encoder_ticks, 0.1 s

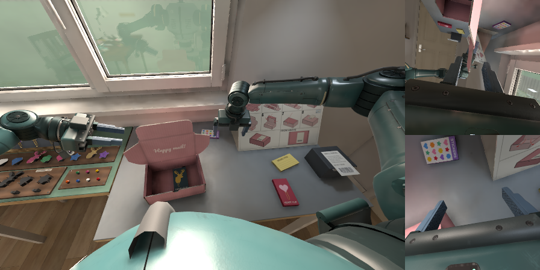R joints 94 49 -106 102 78 -72 72, 500 -244 141, 20 -6 -98, -28 -96 0, 110. L joints 65 58 -70 91 140 -62 100, 484 153 241, -1 -91 -41, 100 -3 4, 40. Torso joints 412. Base. Head -15 45. Camera 108 -21 562, 68 -18 -71, -26 -97 0
3116,2608,837,3212,2935,1224,2866,110,2793,2703,1248,3079,3642,1342,3184,40,412,0,0,2048,1878,2559

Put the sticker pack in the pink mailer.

3097,2490,853,3029,2974,1231,2815,110,2794,2703,1248,3080,3643,1342,3185,40,411,0,0,2048,1878,2558
